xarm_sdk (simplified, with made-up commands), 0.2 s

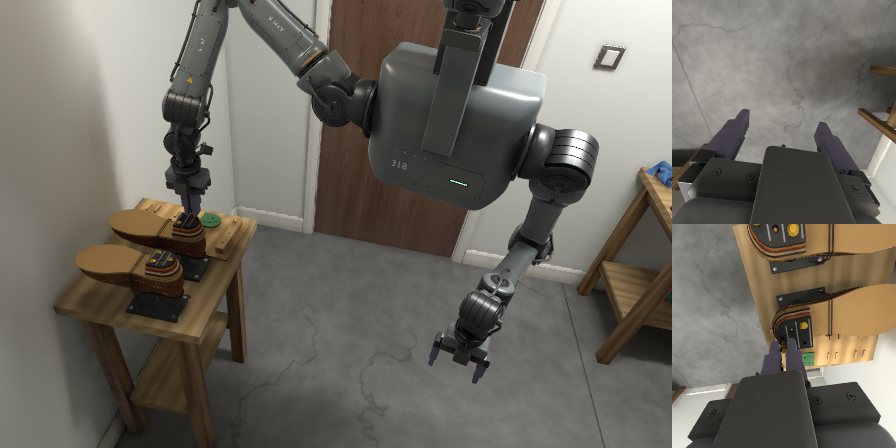R 221 -550 231, 0 0 -100, 23 -97 0, 11. L 260 188 78, 0 0 -100, 0 -100 0, 94. Base. Camera 956 88 1014, -72 -24 -65, -39 92 9
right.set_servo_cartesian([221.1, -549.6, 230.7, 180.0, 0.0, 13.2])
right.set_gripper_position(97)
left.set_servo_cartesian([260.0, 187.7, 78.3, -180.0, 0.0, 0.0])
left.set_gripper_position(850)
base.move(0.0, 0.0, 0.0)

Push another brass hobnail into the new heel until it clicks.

right.set_servo_cartesian([221.1, -549.6, 226.7, 179.8, 0.0, 13.1])
right.set_gripper_position(0)
base.move(-0.1, 0.0, 0.0)
